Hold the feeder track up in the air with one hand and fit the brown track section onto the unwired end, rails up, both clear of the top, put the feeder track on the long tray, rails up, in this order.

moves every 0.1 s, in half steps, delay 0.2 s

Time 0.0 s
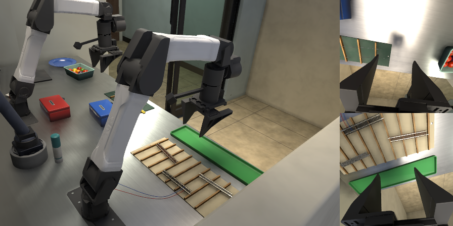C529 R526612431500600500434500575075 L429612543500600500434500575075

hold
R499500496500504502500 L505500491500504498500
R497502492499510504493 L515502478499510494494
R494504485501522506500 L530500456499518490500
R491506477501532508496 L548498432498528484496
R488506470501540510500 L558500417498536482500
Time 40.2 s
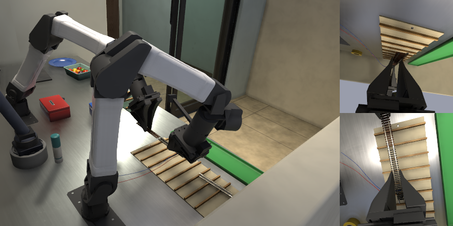C529 R507623419473594521568503573015 L491620440544573448572506569015

R495498503
hold
hold
hold
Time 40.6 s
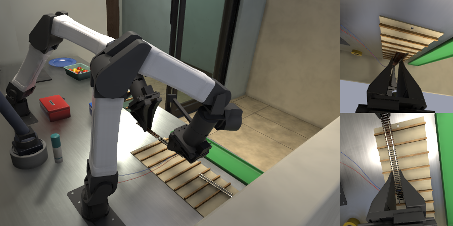C529 R507623420473594521568503573015 L491620440544574448572506569015

hold
hold
hold
hold
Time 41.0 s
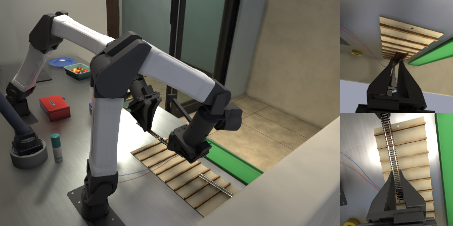C529 R507623420473594521568503573015 L491620440544574448572506569015

hold
hold
hold
hold
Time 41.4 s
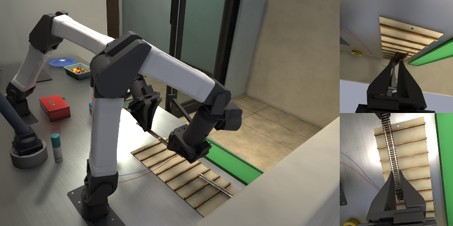C529 R507623420473594521568503573015 L491620440544574448572506569015

hold
hold
hold
hold
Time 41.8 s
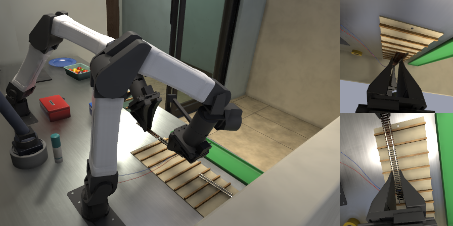C529 R507623420473594521568503573015 L491620440544574448572506569015

hold
hold
hold
hold
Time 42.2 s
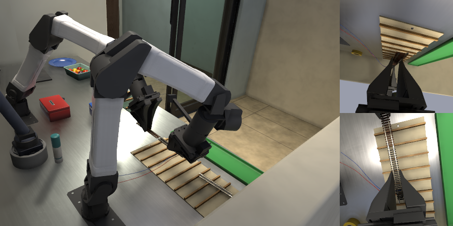C529 R507623420473594521568503573015 L491620440544574448572506569015

R495498505
hold
hold
hold
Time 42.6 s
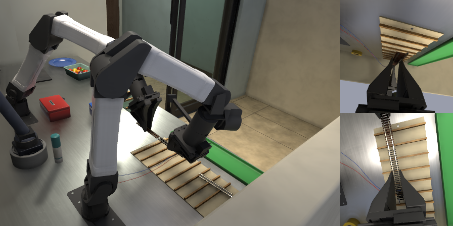C529 R507623420473594521568503573015 L491620440544574449572506569015

hold
hold
hold
hold
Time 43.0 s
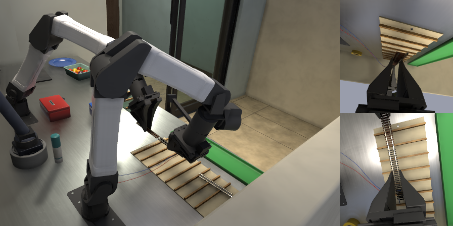C529 R507623420473594521568503573015 L491620440544574449572506569015

hold
hold
hold
hold
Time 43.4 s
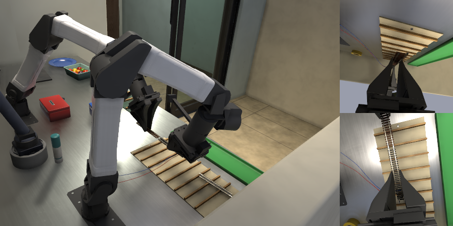C529 R507623420474594521568503573015 L491620440544574449572506569015

hold
hold
hold
hold
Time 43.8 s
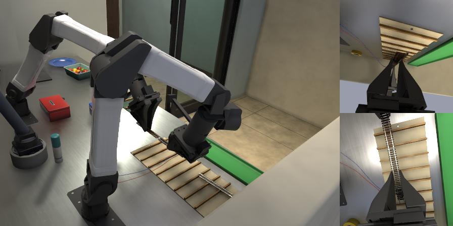C529 R507623420474594521568503573015 L491620440544574449572506569015

hold
hold
hold
hold
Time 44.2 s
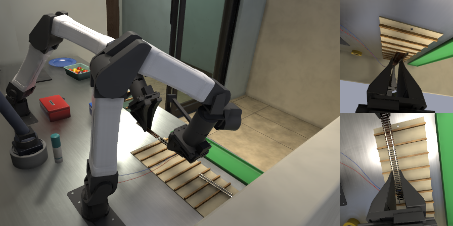C529 R507623420474594521568503574015 L491620440544574449572506569015

hold
hold
hold
hold
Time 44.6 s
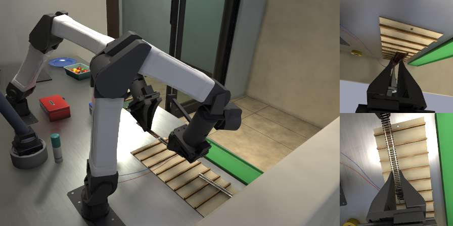C529 R507623420474594521568503574015 L491620440544574449572506569015

hold
hold
hold
hold
